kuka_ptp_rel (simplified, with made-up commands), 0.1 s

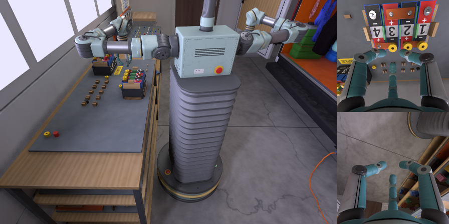R joints 120 85 -108 125 -123 122 108, 328 -421 232, 0 0 -100, 33 94 0, 34, tips 0 -25 146, 22 12 147, -22 12 147. L joints 26 91 -16 131 -124 120 -163, 296 425 212, 0 0 -100, -96 -29 0, 36, tips 0 26 146, 22 -13 146, -23 -13 147. Torso joints 376. Base. Camera -864 331 729, 76 -13 -64, -16 -99 1

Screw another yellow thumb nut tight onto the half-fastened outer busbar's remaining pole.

R: GRIP(34.6)
L: PTP_REL {A1 0.98, A2 0.02, A3 0.58, A4 -0.23, A5 0.29, A6 1.26, A7 -0.85}
L: GRIP(36.2)
